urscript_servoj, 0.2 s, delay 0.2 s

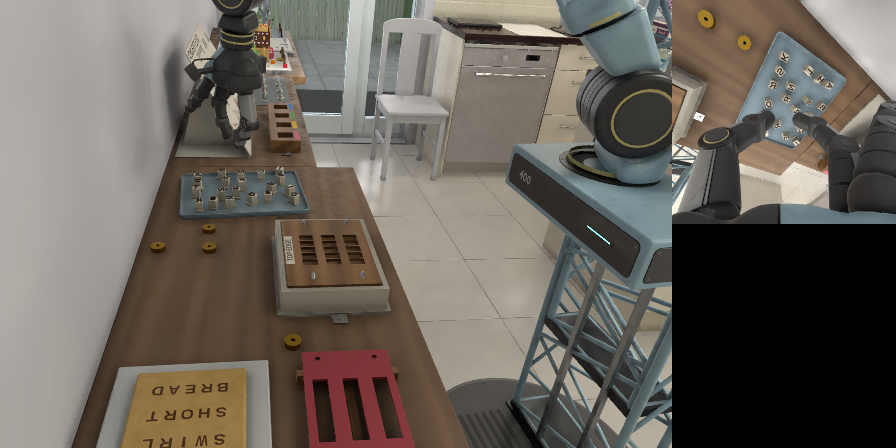R joints 22 32 -8 101 0 41 35, 671 -338 166, 6 -11 -99, 45 -89 13, 23, tips 0 -25 175, 30 122 159, 0 22 178, -30 122 159. Torso joints 531. Base. Camera 728 715 545, -23 -84 -48, -97 23 7
servoj([0.3760, 0.5615, -0.1347, 1.7600, -0.0001, 0.7163, 0.6169])
rq_move(216)
set_thumb([0.000, -0.025, 0.175])
set_index([0.030, 0.122, 0.159])
set_middle([0.000, 0.022, 0.178])
set_ring([-0.030, 0.122, 0.159])
set_torso([0.531])
set_base([0.000, 0.000, 0.0000])

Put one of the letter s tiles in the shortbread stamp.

servoj([0.1771, 0.7448, -0.3272, 1.6524, 0.1019, 0.7282, 1.2370])
rq_move(217)
set_thumb([0.000, -0.025, 0.176])
set_index([0.030, 0.125, 0.156])
set_ring([-0.030, 0.125, 0.156])
set_base([0.000, 0.000, 0.0001])
